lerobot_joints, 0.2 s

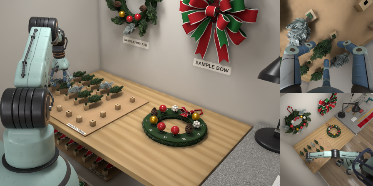R joints -44 59 54 -5 63 -50, 490 471 69, 4 1 -100, -10 99 0, 67, tips 0 -41 147, 36 21 147, -36 21 147. Torso joints 320. Base. Camera -393 -678 690, 73 52 -43, 59 -80 3
{"j1.pos": -44.2, "j2.pos": 58.6, "j3.pos": 53.6, "j4.pos": -4.6, "j5.pos": 62.9, "j6.pos": -49.7, "grip.pos": 47, "thumb_x.pos": 0.0, "thumb_y.pos": -41.0, "thumb_z.pos": 147.0, "index_x.pos": 36.4, "index_y.pos": 20.7, "index_z.pos": 146.9, "middle_x.pos": -36.4, "middle_y.pos": 21.1, "middle_z.pos": 146.8, "t1.pos": 319.5, "forward.pos": 0.0, "left.pos": 0.0, "turn_left.pos": 0.0}

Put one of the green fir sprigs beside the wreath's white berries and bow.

{"j1.pos": -44.2, "j2.pos": 59.0, "j3.pos": 53.7, "j4.pos": -4.7, "j5.pos": 62.5, "j6.pos": -49.8, "grip.pos": 34, "thumb_x.pos": 0.0, "thumb_y.pos": -35.0, "thumb_z.pos": 147.0, "index_x.pos": 32.3, "index_y.pos": 19.2, "index_z.pos": 146.9, "middle_x.pos": -31.4, "middle_y.pos": 18.1, "middle_z.pos": 146.8, "t1.pos": 319.5, "forward.pos": -0.1, "left.pos": 0.0, "turn_left.pos": 0.0}
